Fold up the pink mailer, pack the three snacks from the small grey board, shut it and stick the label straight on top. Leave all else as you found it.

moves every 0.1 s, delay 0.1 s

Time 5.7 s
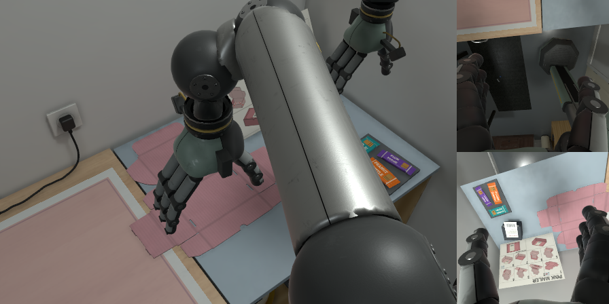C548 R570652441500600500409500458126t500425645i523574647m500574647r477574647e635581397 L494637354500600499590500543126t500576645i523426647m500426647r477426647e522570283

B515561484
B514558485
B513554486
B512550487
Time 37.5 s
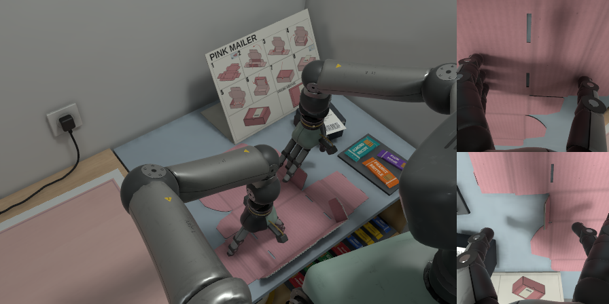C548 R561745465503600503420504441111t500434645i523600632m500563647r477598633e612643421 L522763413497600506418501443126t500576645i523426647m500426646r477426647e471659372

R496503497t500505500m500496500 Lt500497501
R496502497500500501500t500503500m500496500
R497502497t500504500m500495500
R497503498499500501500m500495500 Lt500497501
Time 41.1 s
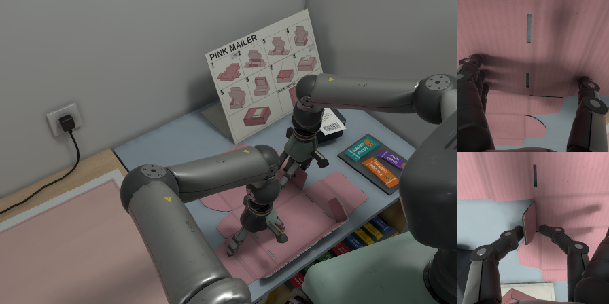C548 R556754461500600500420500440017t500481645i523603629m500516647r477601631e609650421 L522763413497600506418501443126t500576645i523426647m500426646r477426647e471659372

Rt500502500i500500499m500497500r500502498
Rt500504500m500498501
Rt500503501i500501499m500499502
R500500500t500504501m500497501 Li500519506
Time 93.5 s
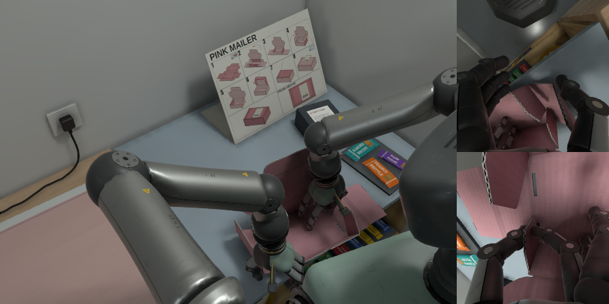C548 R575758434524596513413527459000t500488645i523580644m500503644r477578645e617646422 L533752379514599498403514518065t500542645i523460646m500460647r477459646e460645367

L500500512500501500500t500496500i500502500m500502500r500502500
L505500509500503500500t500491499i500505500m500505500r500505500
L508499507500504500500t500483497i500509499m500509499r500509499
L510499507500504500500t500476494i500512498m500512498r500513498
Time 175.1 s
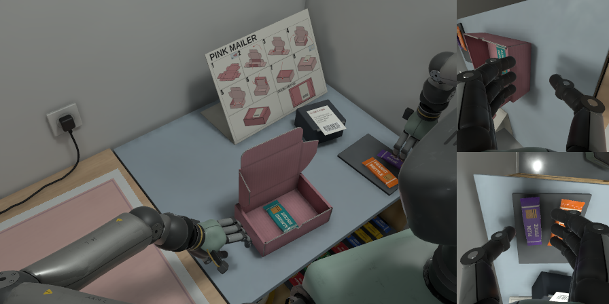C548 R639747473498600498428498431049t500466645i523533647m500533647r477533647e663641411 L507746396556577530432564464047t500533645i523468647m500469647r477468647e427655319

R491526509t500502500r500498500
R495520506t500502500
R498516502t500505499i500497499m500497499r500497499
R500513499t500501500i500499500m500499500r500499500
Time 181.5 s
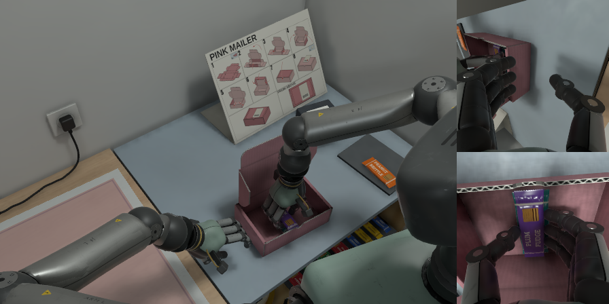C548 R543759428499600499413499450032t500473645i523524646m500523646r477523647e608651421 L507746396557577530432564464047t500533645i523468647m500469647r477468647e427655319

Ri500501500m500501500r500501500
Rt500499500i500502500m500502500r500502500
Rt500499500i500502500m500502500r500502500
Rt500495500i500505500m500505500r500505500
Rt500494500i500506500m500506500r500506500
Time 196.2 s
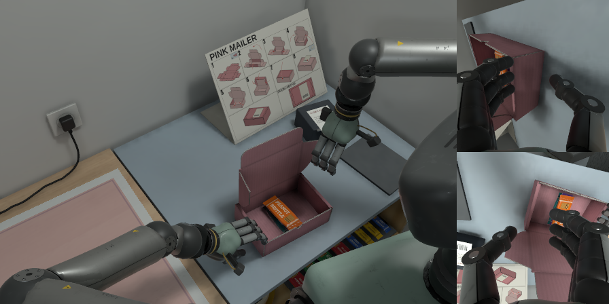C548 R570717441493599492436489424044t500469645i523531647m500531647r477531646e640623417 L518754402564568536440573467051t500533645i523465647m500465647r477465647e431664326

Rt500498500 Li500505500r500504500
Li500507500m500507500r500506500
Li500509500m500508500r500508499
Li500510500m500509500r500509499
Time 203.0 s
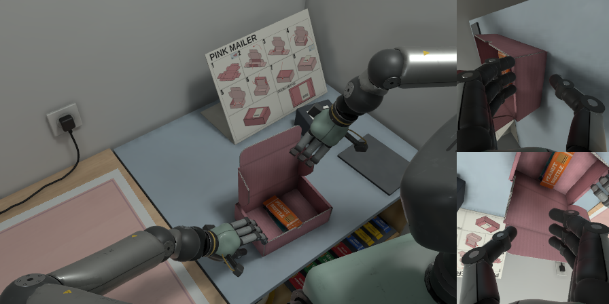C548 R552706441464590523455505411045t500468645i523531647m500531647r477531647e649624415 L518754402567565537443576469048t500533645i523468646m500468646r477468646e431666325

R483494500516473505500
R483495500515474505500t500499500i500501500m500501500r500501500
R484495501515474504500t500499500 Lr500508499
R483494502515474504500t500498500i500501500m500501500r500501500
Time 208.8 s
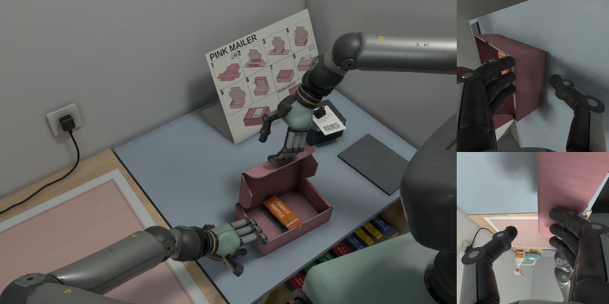C548 R532708442455588484550510414046t500468645i523530646m500532647r477532647e631623419 L518754402567565537443576469048t500533645i523467646m500468646r477468647e431666325

R502523489485500490500i500496500
R502523490481500488500t500499500i500501501m500499500r500499500 Li500525494r500505499
R502524490481500487500t500496501i500502502m500500501r500500501
R502521488486500489500i500501503
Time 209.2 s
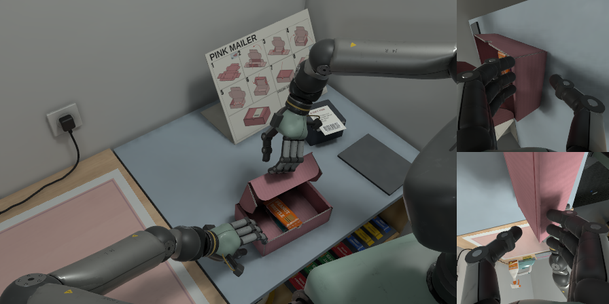C548 R533716436469587463549481415035t500474644i523528646m500527646r477527646e618627420 L518754402566565538443576469048t500533645i523467646m500468646r477468646e431666325

R505518486494499492500t500499501i500501501m500499500r500499500 Li500526494
R509515484506498497500t500503500i500498500 Lm500516498
R512514483516498501500t500506499i500496499m500498499r500498499
R511513484520499503500
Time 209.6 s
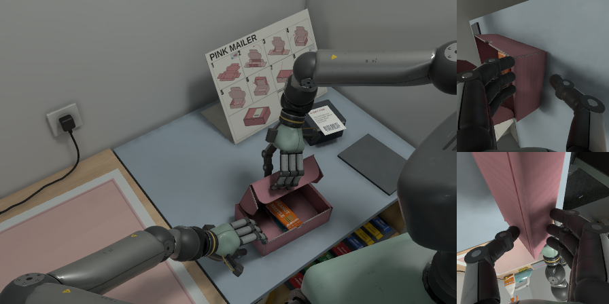C548 R535723429478589461548475416036t500473645i523531647m500527646r477527646e611630420 L518754402567564537443576469048t500533645i523467647m500468646r477468646e431666325

R509514486519499502500t500505499i500495499m500497500r500498500
R505510493512499500500i500494499r500498500 Lr500505500
R502505499
hold
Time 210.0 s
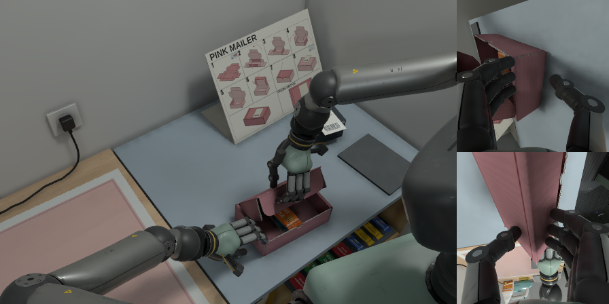C548 R537727424477595481550495413034t500475644i523531647m500527647r477525646e621629421 L518754402567565537443576469048t500533645i523467647m500468647r477468646e431666325

Rt500501500i500496499m500498500
Rr500501500 Li500527494
R502504500502500500500t500499500i500497499m500499499
R504512495511500499500r500502500e498495499
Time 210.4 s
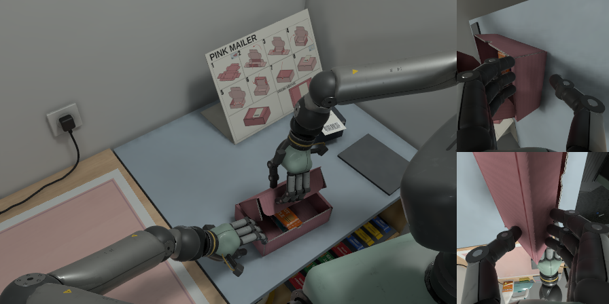C548 R537727424477596482550495413034t500475644i523531647m500527647r477525646e621628421 L518754402567565537443576469048t500533645i523467647m500468647r477468646e431666325

R506518490519501498500m500499500e495495499
R506519489520501498500t500501500i500495499m500497500r500499500
R505517492518501499500t500503500m500495500r500497500
R504516494517502500500 Lr500505500
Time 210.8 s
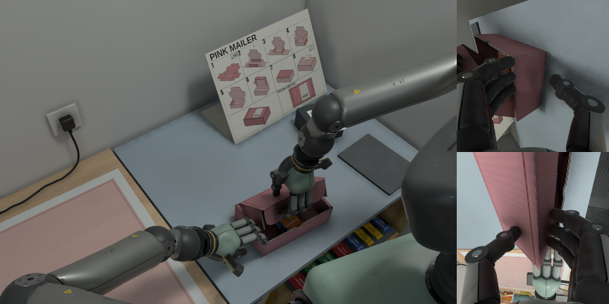C548 R539734420479598506549515414036t500475644i523530646m500528646r477526646e620627420 L518754402566565537443576469048t500533645i523467647m500468647r477468646e431666325

R504515495516502501500m500495499 Li500527493
R504514495514502501500r500498500
R504513495513502501500m500497499 Lm500517498
R505513494511502501500t500501500i500500501r500499500 Li500528493
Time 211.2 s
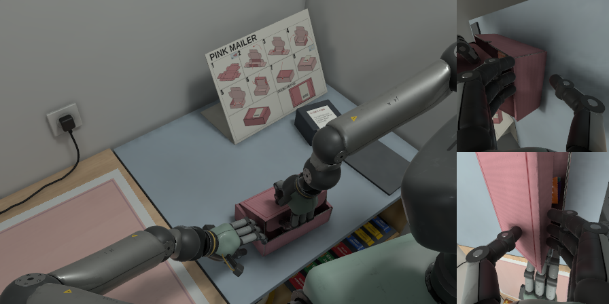C548 R541739417479594528546535418034t500475644i523528646m500527647r477526646e614629420 L518754402567565537443576469048t500533645i523467647m500468647r477468646e431666325

R505511494507501500500t500499500i500501501m500498500 L499518497
R507510496496501495500r500499500 L499510498
R509510498486500491500m500499500r500499500 L498501497
R510509500483500490500t500505499i500498499m500497499 L494493495496499506500r500504500
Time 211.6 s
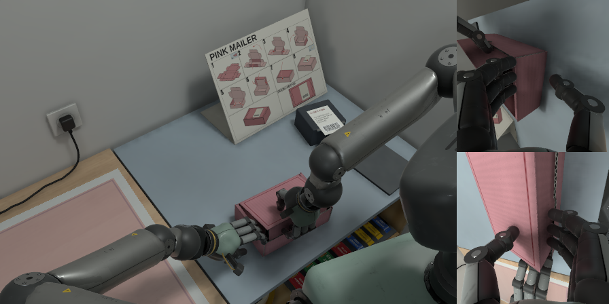C548 R543743414483594530547534419038t500472645i523529647m500527647r477527647e609632420 L518753402566566537443575468045t500533645i523471647m500471647r477470647e431666325

R509508497484500491500t500506498i500497499r500498499e500501500 L488487492496499507500i500522493m500511498r500501500
R508507495486501492500t500500501i500498500m500500501r500500501 L482481486496500508500i500501499m500501499r500497500
R506505495489500493500m500501500r500501500 L479481483496500509500i500481505m500489501r500496500e493477491
R504503497t500497501m500501500 L487490488i500478506m500487502
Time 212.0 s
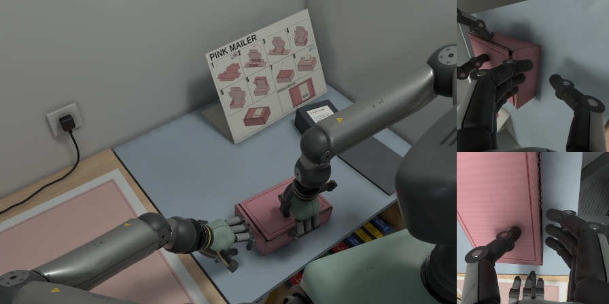C548 R546747414495600508549509413034t500474645i523527646m500526647r477526647e610632421 L512747398559574534436568463035t500533645i523489642m500481645r477471647e428660322

Ri500499500 L497497496i500484503m500489501r500498500
Li500492501
Li500496500
Rt500501500
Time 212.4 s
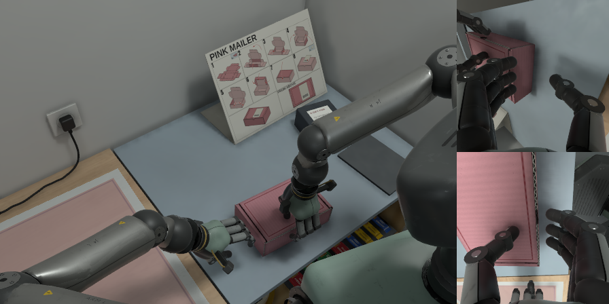C548 R547747413497600505550506414037t500471645i523526647m500526646r477526646e609633420 L509746396557576533434565462047t500533645i523470646m500468646r477469647e427656320

R501499499 L501499499
hold
hold
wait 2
R502503498497500499500 L501500499
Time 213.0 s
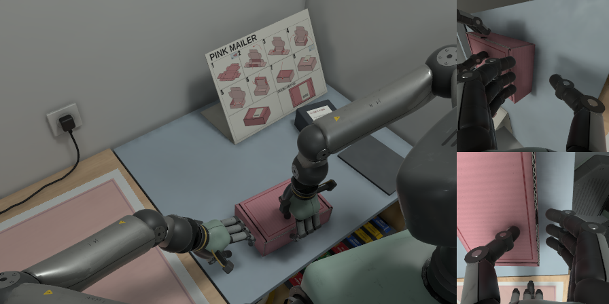C548 R547747413497600505550506413036t500472645i523526647m500526646r477526646e609632420 L509745396557576532434565463048t500533645i523468646m500468646r477468647e427656320

R503505497495500497500 L501501498499500501500
R503504497496500498500
R503502498
R503493499
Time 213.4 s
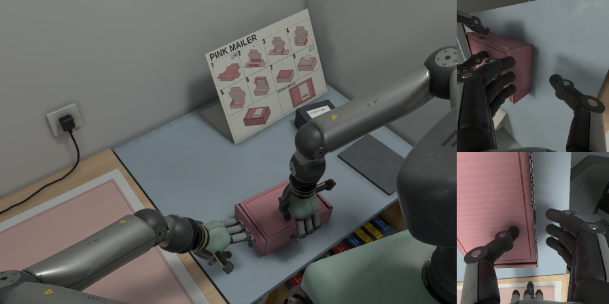C548 R547747412499600501550501413037t500471645i523526647m500526646r477526646e609633420 L509746396556577532434564462048t500533645i523468646m500468646r477468647e427656320

R505483500499503499500t500502500m500499500r500499500 L502498501500502501500t500502500i500498500m500499500r500498500
R510479508498513499500 L505491505499512507500t500503500i500497500m500498500r500497500
R518482515496523499500 L508485511498523512500t500502500i500499500m500499500r500498500
R525485521495530498500 L511482516498528515500t500504500i500496500m500496500r500496500
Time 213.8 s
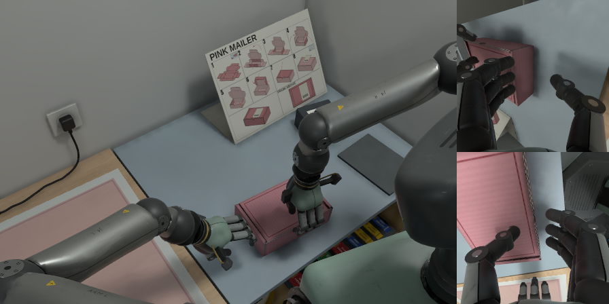C548 R550741414500600498538498407035t500473645i523526647m500526646r477526646e612630421 L510744397554580524425560470050t500535645i523466646m500467646r477467646e428654324

R527487524494534498500i500499500 L513481518498529516500t500502500i500499500m500498500r500498500
R527486524494536498500e528498500 L515482517499529516500t500505500i500495500m500495500r500496500e535467558
R528486523494536498500 L516484516500528515500t500502500i500499500m500498500r500499500e540469554
R526487522493535499500 L517487516501526514500t500505500i500496500m500496500r500496500
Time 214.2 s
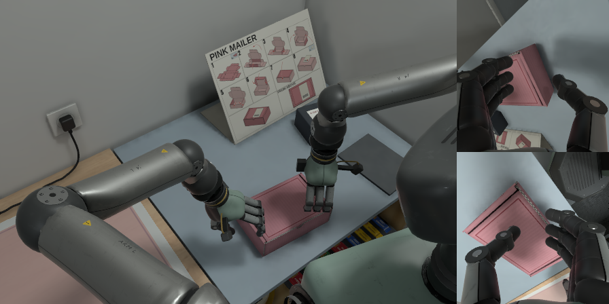C548 R562735425500599489487489401035t500473645i523525647m500525646r477526646e625629421 L515737405541591502409540507057t500538645i523464646m500463646r477464646e440643347

R525489522492534501500t500501500r500499500 L518489517502525513500t500502500i500499500m500499500r500498500
R525490522491533503500 L520492517504524512500t500505500i500495500m500496500r500495500
R525492522490533506500 L522493518506523512500t500501500i500498500m500498500r500498500
R523493521489533509500 L524494519507522511500t500504500i500495500m500495500r500496500
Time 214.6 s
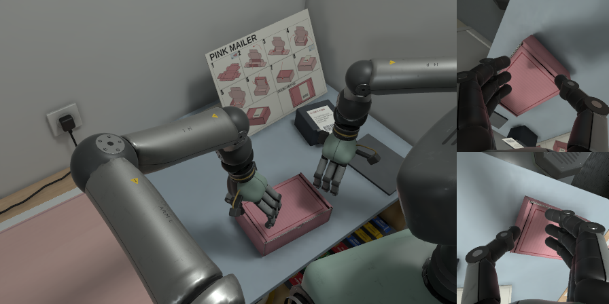C548 R572730435489597479441476423034t500473645i523525647m500525646r477525646e640632419 L523733412522597495412522542063t500541645i523461646m500461646r477460646e458633365

R523495521488532512500i500499500m500499500 L526494519507522511500t500502500i500499500m500498500r500499500
R522497521488532515500e544519483 L528494519507523511500t500505500i500496500m500496500r500496500
R521498520488532517500e544520479 L529494519508523511500t500502500i500499500m500499500r500499500e552485518
R520499521490532518500e543521475 L530494518508523511500t500504500i500496500m500496500r500495500
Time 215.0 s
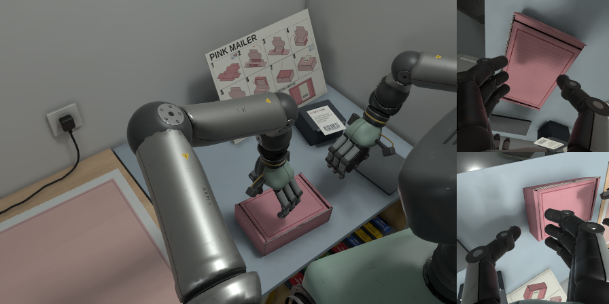C548 R582729444459588475419452466033t500474645i523524647m500525646r477525646e660639413 L534731422505600501430503572070t500544645i523457646m500457646r477457647e478626375

R518500522492531519500t500501500i500499500m500499500r500499500e541524474 L528494516507521510500t500507500i500493500m500493500r500493500
R515501523495531519500e538524471 L517496509504513506500t500510500i500490500m500490500r500490500
R513502525497531519500 L505498502502505502500t500508500r500493500
R510501527500531518500 Lm500496500
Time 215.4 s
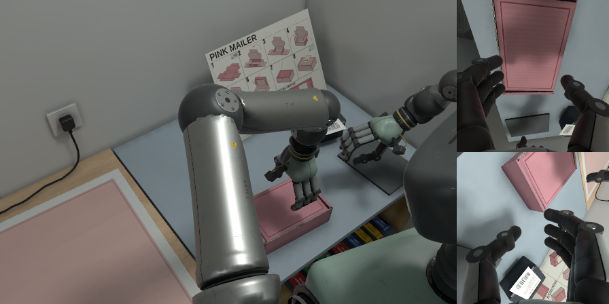C548 R589729455429570493430429509032t500474645i523524647m500524646r477524646e678648400 L544729428494599509450490586084t500551645i523450646m500449647r477450647e497622379

R508502528503530517500
R507503531506530517500
R506504533508532517500
R505504534509533517500 L500500499
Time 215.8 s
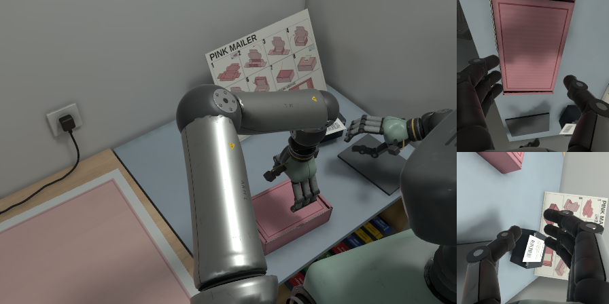C548 R594730470419549532459414531031t500475645i523523647m500524646r477524646e688655389 L543729428495599509451489586089t500554645i523447646m500447647r477448647e497621379

R504504531508531516500
R501502519506520510500
hold
R497499499501502501500
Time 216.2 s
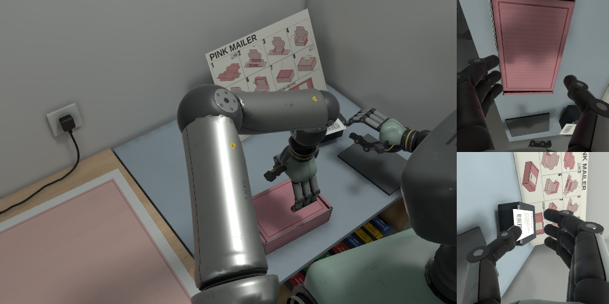C548 R596731482429532563487406532031t500475645i523523647m500524646r477524646e688663387 L543729428495599509451489586090t500555645i523447646m500447647r477448647e497622379

hold
hold
hold
hold
R498498498 L499499498
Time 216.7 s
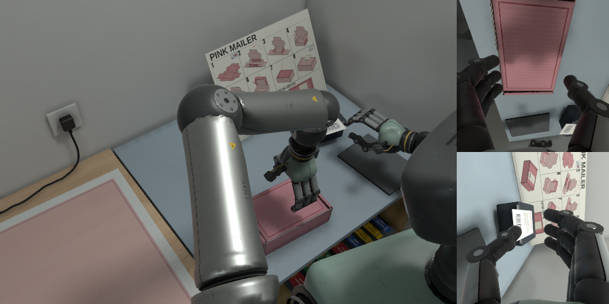C548 R596731481429531563487406532031t500475645i523523647m500524646r477524646e688664387 L543729428495599509451489586090t500555645i523447646m500447647r477448647e497622379

R498497496 L498499498
L498499498
R499498498
hold
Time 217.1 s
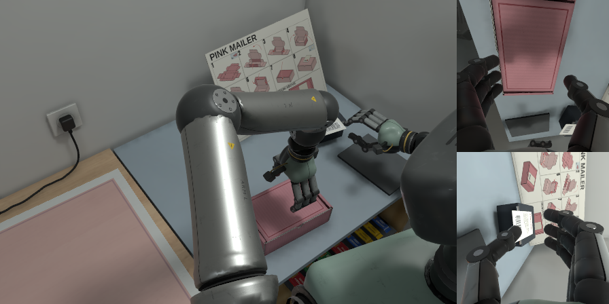C548 R596731481429531563487406532031t500475645i523523647m500524646r477524646e688664387 L543729428495599509451489586090t500555645i523447646m500447647r477448647e496621379

hold
R495515509t500502500i500498500m500499500r500499500e486510512 L494499505t500501500i500499500m500499500r500498500
R491531519t500503499i500499500r500500501e474521520 L488499511501500500500r500499500
R489535522t500506499i500497500m500498500r500498500 L486500514t500504500i500496500m500496500r500496500
R490530519t500503500r500498500 L487500515t500501500i500499500m500499500r500499500
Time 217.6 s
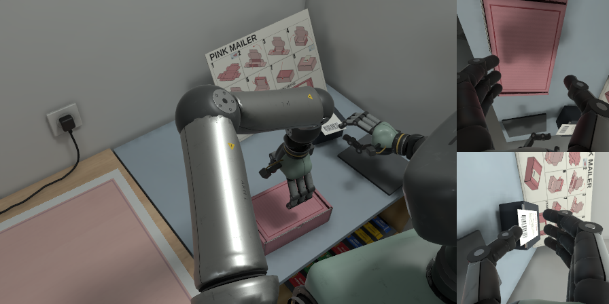C548 R593740486429531563487406532029t500476645i523522646m500523646r477524647e683668392 L540729431494599510451489586091t500555645i523447646m500447647r477447647e496622379

R492518516501500500500t500503500i500496500m500496500r500495500 L488499513501500500500t500504500i500496500m500496500r500496500
R494509514t500504500i500495500m500496500 L488498512t500501500i500499500m500499500r500499500
R494503513t500504500i500495500m500496500r500495500 L487498512501500501500t500504500i500496500m500496500r500496500
R494501511500500499500t500504500i500495500m500496500r500495500 L487499512t500501500i500499500m500499500r500499500
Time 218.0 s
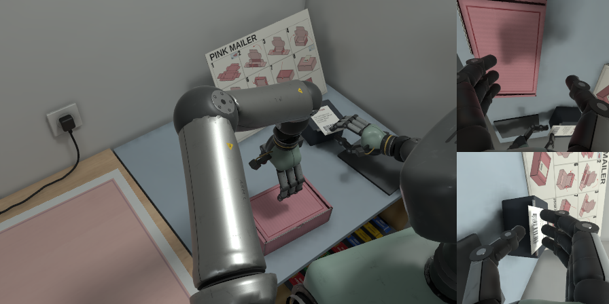C548 R590747494429530563487406531021t500481644i523518647m500519646r477519647e673676397 L535729438494599510451488586096t500558645i523444646m500444647r477444647e495622379

R496500506t500504500i500496500m500496500r500495500 L486500512501500500500t500504500i500496500m500496500r500496500
Rt500504500i500495500m500496500r500495500 L486500512t500501500i500499500m500499500r500499500
R499498498t500504500i500496500m500496500r500495500 L485500511t500505500i500496500m500496500r500496500
R500497498t500504500i500495500m500496500r500495500 L486500511501500500500t500502500i500499500m500499500r500499500
